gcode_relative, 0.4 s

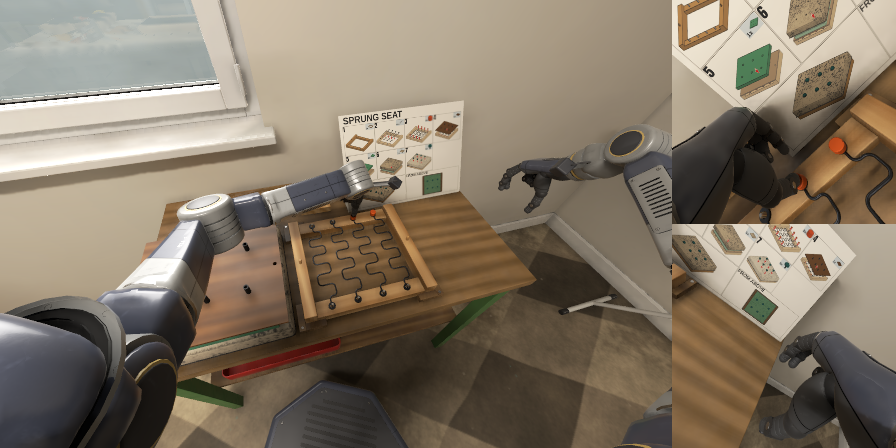R 651 -355 173, 0 0 -100, 90 43 0, 72, tips 15 3 125, 23 90 126, 6 91 126, -10 40 66, -21 39 60. L 644 64 54, 0 -1 -100, -97 -24 0, 14, tips 14 -26 123, 15 -67 126, 6 -43 74, -10 -40 66, -21 -39 60. Base. Head 11 50. Camera 103 13 612, 63 13 -76, 19 -98 0

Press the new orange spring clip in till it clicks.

T1 G91 G1 X1.4 Y0.1 Z-1.1 A0.0 B0.0 C0.0 S72.7
T2 G91 G1 X0.7 Y-0.3 Z15.4 A0.0 B0.0 C0.0 S14.1
T2 M100 (thumb) -0.5 0.3 1.1
